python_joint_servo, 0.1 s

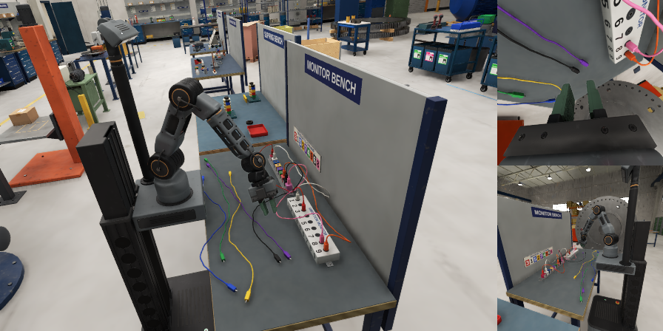R joints 26 21 125 -61 23 -43, 423 -249 146, 18 -46 -87, 91 -25 32, 24. Torso joints 573. Base. Camera 234 -1137 853, 12 86 -49, 98 -18 -8
arm.servo_j([0.457, 0.367, 2.174, -1.059, 0.395, -0.743])
arm.gripper.move(0.024)
torso.move(0.573)
base.move(0.000, 0.000, 0.000)

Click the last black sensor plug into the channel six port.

arm.servo_j([0.478, 0.445, 2.149, -1.280, 0.447, -0.672])
